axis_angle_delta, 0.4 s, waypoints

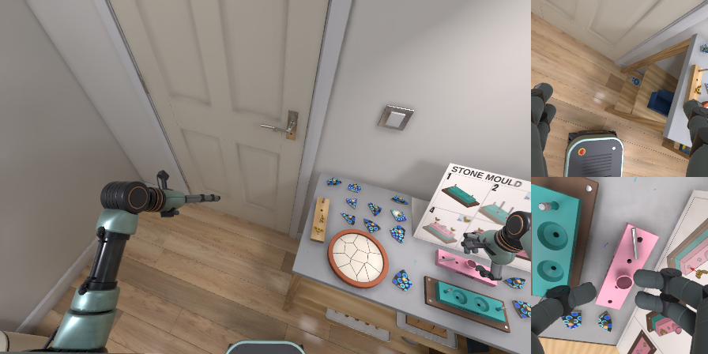R 395 -634 123, 6 -11 -99, 100 1 6, 34, tips 0 -30 130, 12 20 131, -12 22 131. L 513 221 236, 45 -34 -83, 2 -92 39, 126, tips 0 75 145, 12 -74 147, -12 -74 147. Base. Camera 128 -1 856, 62 1 -78, 1 -100 0

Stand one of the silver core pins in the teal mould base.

right position: 3.0 0.9 -1.2; rotation: 0.66 0.36 0.66 9.5; gripper: 2.3; thumb: 0.0 0.8 -0.1; index: 0.0 -0.2 0.0; middle: 0.0 -0.4 -0.1
left position: 0.0 0.0 0.0; rotation: -0.63 -0.74 -0.24 0.1
base: 0.0 0.0 0.0
